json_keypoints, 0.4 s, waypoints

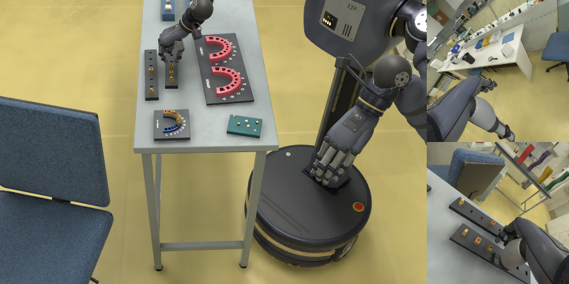R 364 -461 49, 0 0 -100, 76 -65 0, 11, tips 15 29 124, 15 65 125, 7 44 74, -10 40 66, -22 39 60. L 533 298 334, 0 0 -100, -100 0 0, 96, tips 15 12 123, 21 -106 124, 4 -106 125, -13 -107 122, -28 -104 102. Base. Camera 1223 611 1178, -47 -46 -75, -73 69 3
{"right": {"points": [364.7, -461.0, 169.1, 352.7, -451.3, 49.1, 376.3, -471.4, 49.1], "thumb": [15.0, 28.5, 124.2], "index": [15.3, 65.2, 125.4], "middle": [6.5, 43.8, 73.7], "ring": [-9.8, 40.1, 65.9], "little": [-21.5, 39.3, 59.9]}, "left": {"points": [533.5, 297.8, 454.1, 475.4, 297.7, 334.2, 591.4, 297.8, 334.1], "thumb": [15.0, 12.0, 123.1], "index": [21.1, -105.7, 124.2], "middle": [4.0, -106.2, 125.3], "ring": [-12.6, -106.9, 121.5], "little": [-28.2, -104.4, 102.2]}, "base": [0.0, 0.0, 0.000]}

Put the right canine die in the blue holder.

{"right": {"points": [367.6, -457.3, 149.1, 356.0, -447.8, 29.0, 379.0, -467.5, 29.1], "thumb": [15.2, 29.1, 124.2], "index": [15.2, 65.1, 125.4], "middle": [6.4, 44.0, 73.6], "ring": [-9.9, 40.0, 65.7], "little": [-21.4, 39.3, 59.9]}, "left": {"points": [533.7, 297.9, 454.0, 475.6, 297.7, 334.0, 591.6, 297.8, 333.9]}, "base": [0.2, -0.1, 0.000]}
